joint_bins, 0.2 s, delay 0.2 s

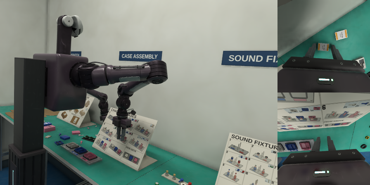R joints 107 53 -127 134 -66 -8 -15, 320 -200 149, 0 0 -100, 1 -100 0, 23. L joints 71 30 -98 40 -55 7 67, 637 300 19, 16 -13 -98, -59 -81 1, 53. Torso joints 785. Base. Camera -439 -958 550, 76 64 -12, 65 -75 8

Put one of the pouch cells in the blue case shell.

128 128 128 128 128 128 128 54 128 128 128 128 128 128 128 89 128 128 128 128
